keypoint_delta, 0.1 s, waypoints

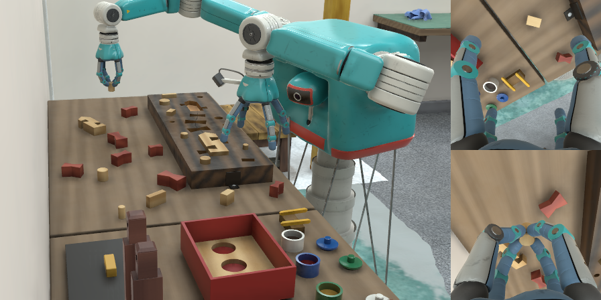R -348 485 1837, 0 100 0, 74 0 -67, 13, tips 0 -10 122, 11 0 122, 0 17 122, -15 0 122. L 76 415 1184, 0 100 0, -41 0 91, 126, tips 0 73 123, 73 0 123, 0 -73 123, -73 0 123. Base. Camera 599, 1 36 93, 100 -3 0

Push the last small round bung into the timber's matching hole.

R498501498509501491490501509t500521486i471502478m499467475r532502476 L499501499501501500501500500 B498501484
